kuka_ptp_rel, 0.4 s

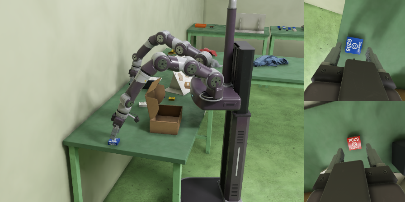R joints 32 68 -11 78 5 35 -18, 537 -472 86, 17 -5 -98, -31 -95 0, 65. L joints 12 60 5 80 26 17 -47, 606 275 58, 34 -6 -94, -19 -98 -1, 72. Torso joints 733. Base. Camera 403 1998 965, 0 -93 -38, -100 0 0

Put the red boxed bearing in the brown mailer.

L: PTP_REL {A1 -0.02, A2 3.43, A3 1.38, A4 -2.98, A5 3.00, A6 -1.61, A7 -3.10}
